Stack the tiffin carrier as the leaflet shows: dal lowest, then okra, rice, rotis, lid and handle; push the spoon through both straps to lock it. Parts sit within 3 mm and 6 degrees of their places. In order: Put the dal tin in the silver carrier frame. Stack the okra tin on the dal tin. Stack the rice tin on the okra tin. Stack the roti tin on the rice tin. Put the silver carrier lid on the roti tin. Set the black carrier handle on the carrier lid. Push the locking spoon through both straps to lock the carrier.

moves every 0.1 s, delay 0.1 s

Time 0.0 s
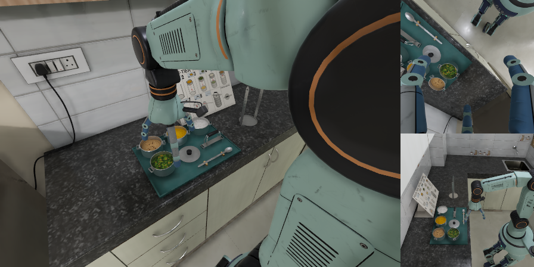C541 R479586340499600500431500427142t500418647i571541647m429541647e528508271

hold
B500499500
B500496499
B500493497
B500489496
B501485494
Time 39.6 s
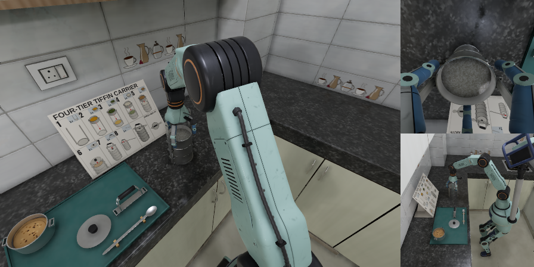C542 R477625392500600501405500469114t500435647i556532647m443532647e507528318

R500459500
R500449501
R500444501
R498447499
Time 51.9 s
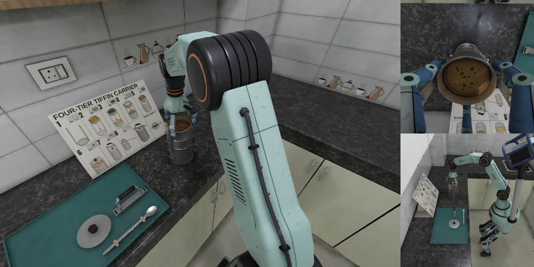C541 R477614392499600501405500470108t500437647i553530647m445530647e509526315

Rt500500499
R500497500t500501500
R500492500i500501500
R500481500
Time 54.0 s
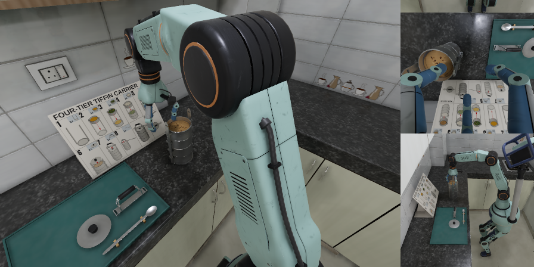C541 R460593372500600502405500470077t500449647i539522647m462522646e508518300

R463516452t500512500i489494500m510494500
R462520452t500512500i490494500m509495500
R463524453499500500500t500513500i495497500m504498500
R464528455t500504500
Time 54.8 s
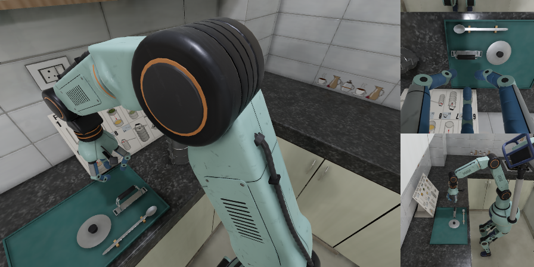C541 R429612332500600501405501470034t500471646i520511646m480512645e498519291

R468539459i503502501m497502501
R470540462
R475542468
R481541475
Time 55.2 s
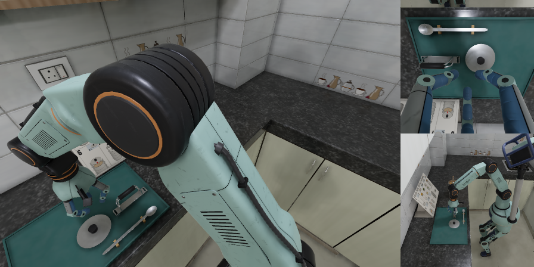C541 R415629314500600501405501470037t500473647i522513646m478513646e486525289

R489532486
R495521495
R499510499
hold
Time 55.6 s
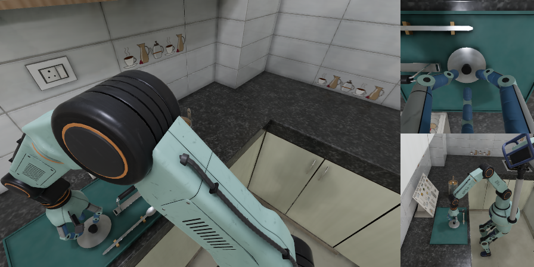C541 R409643307500600500405500470038t500473647i523513647m477514646e477532289

hold
hold
R501505501
R501510501
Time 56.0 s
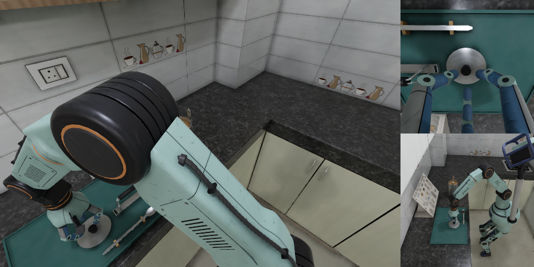C541 R409643307500600500405500470038t500473647i523513647m477514646e477531289

R501516500
R501520500
R501518500
R500513500
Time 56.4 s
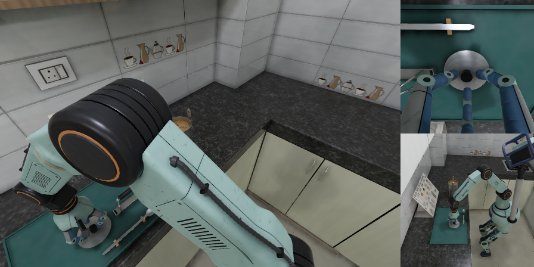C541 R409651307500600500405500470038t500473647i523513647m477514646e475534290

R500506500
hold
hold
Rt500507500i495497500m505497500
Rt500512500i490494500m510494500
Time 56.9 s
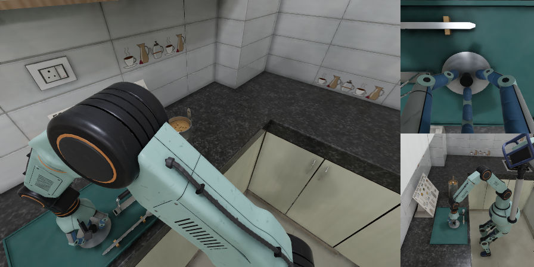C541 R409653307500600500405500470036t500474647i522513647m478513646e473535290

Rt500507500i495497500m505497500
Rt500506497i492495496m508495497
Rt500513493i483490490m516490491
Rt500520489i475486484m525485484
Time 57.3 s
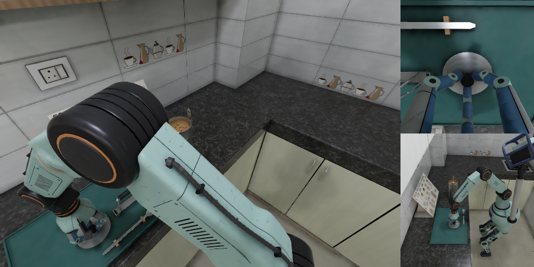C541 R409653307500600500405500470022t500481646i516509646m483510646e473535290

Rt500520489i475486484m525486483
R500499500m524486484
R500497500
R500492500
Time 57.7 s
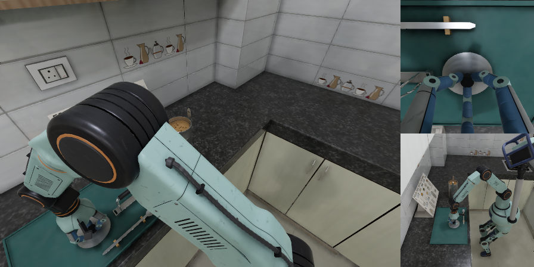C541 R409653307500600500405500470019t500483645i515509645m484509646e474535290

R500485501
R501471502
R503459505
R509451514
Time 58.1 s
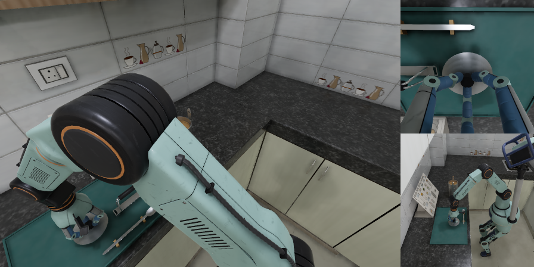C541 R410641308500600500405500470019t500483645i515509645m484509646e479530289

R515450524
R520454532
R524461538
R527465543
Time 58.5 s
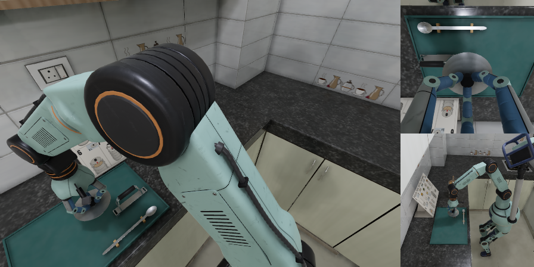C541 R418621321499600500405499470019t500483645i515509645m484509646e491523290

R528469544
R529471545500500499500
R530473546
R530473547
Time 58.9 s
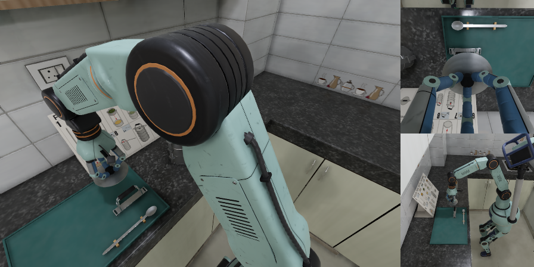C541 R431608340500600500405499470019t500483645i515509645m484509646e499520294

R529474547
R530473547
R529474545
R527476542
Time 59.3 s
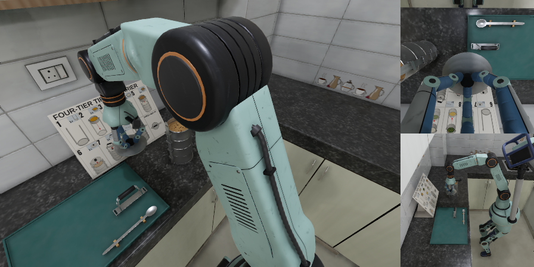C541 R443598357500600500405500470019t500483645i515509645m484509646e502520297

R524479537
R517485527
R510491516500500500500t500519490i477486485
R504496507
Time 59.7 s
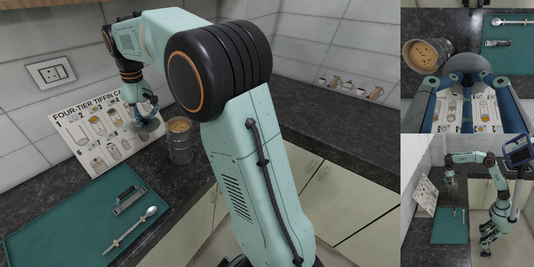C542 R452590371500600500405500470019t500483645i515509645m484509646e504521303

hold
R500500500
hold
hold
B500496500
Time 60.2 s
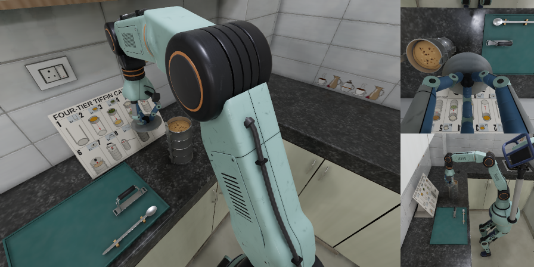C541 R452589372500600500405500470019t500483645i515509645m484509646e504522304

B500490500
B500482500
B500476500
B501471500
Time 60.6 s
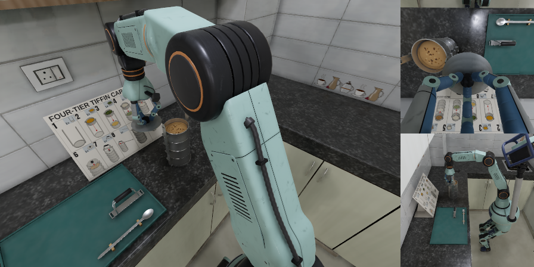C541 R452589372500600500405500470019t500483645i515509645m484509646e503522303

B501468500
Ri477485485m524486483 B500467500
B500468500
B500469500
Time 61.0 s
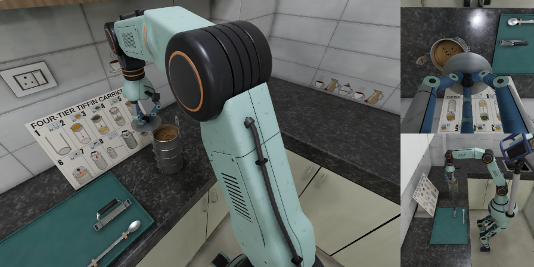C542 R452590372500600500405500470019t500483645i515508645m485509645e503522302

B500473500
B501478501
B501485501
B500492500
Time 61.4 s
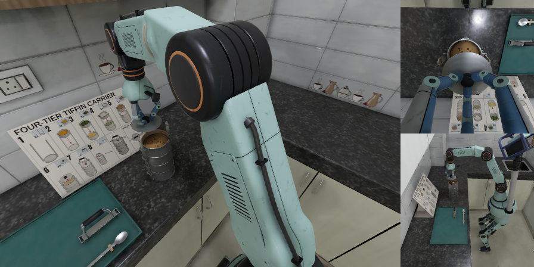C542 R452590372499600500405499470019t500483646i516508645m485509645e504522303

hold
hold
hold
hold
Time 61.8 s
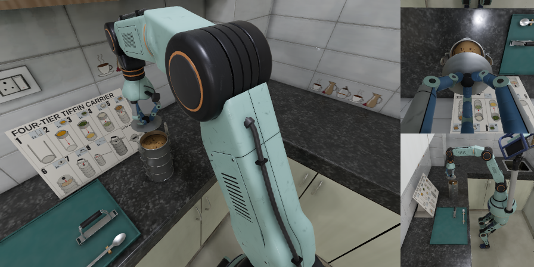C541 R452589372500600500405500470019t500483646i516508645m485509645e504522304

hold
hold
hold
R504504497
R509510494i476487485m523485484
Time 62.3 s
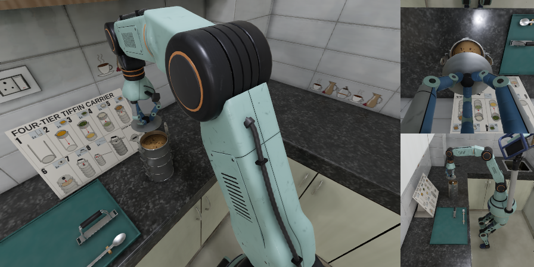C541 R452590372500600500405500470019t500483646i516508645m485509645e505521303

R511516492
R509520493
R505524496
R501523499
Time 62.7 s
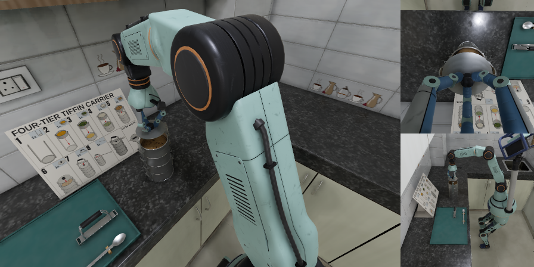C541 R456597369499600500405500470019t500483645i515508645m485509645e506520301

R500519500
R500515499
R500512499
R499509500
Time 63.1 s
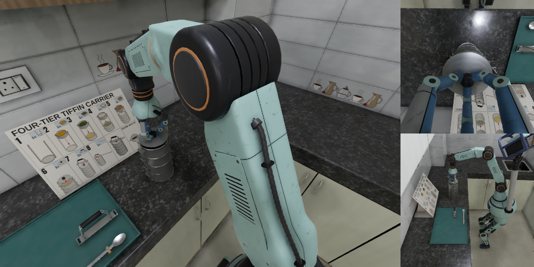C541 R456605369500600500405500470019t500483645i515508645m485509645e506520302

R500505500
hold
hold
R500500500
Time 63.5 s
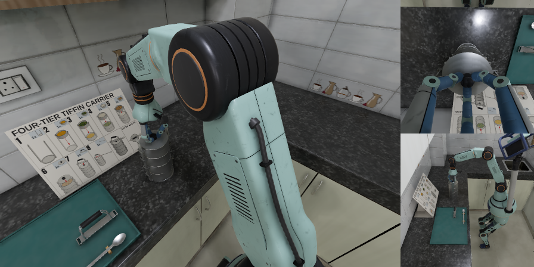C541 R456607369500600500405500470020t500482646i516509646m484509646e505521302

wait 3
Rt500516492i479488487m520487487
Rt500507497i491495496m509494496
Rt500499500i501500500m499500500
Rt500497500i502501500m498501500
Rt500496500i504502500m496502500
Rt500488500i510506500m490506500
Ri511507500m490506500
Ri508505501m493504501
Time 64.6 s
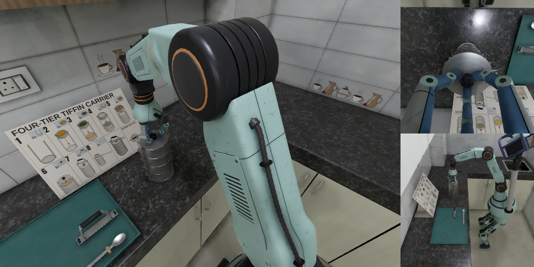C541 R456607369500600500405500470035t500474646i522512646m478513646e505521302

Ri503502501
Rt500499501
hold
R500496500
